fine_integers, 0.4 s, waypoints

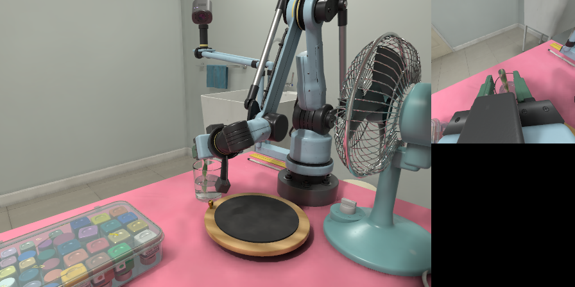R 227 -154 135, -31 -85 -42, -94 34 0, 44. Camera 633 367 365, -61 -73 -30, -76 65 -1
22676,-15436,13510,11977,-17158,7644,4398

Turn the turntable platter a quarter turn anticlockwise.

22677,-15435,14210,11977,-17154,7644,4398
